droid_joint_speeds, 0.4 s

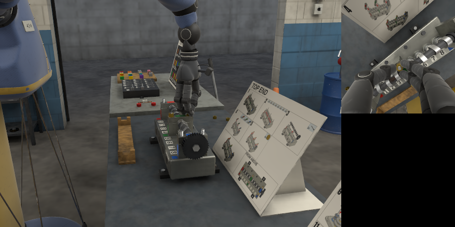R joints 115 42 -129 108 -64 11 -78, 743 -293 179, 1 0 -100, -63 -77 -1, 8, tips 0 -16 176, 15 15 178, -15 15 178. Torso joints 745. Base. Camera 561 -1335 513, 10 94 -31, 99 -11 -2

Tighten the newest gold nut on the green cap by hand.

[-0.13, 0.07, 0.21, -0.02, -0.17, -0.06, 1.40, 0.96, 0.000, 0.001, -0.003, 0.000, -0.003, -0.002, 0.000, 0.000, -0.002, -0.001, 0.000, 0.000, 0.000]
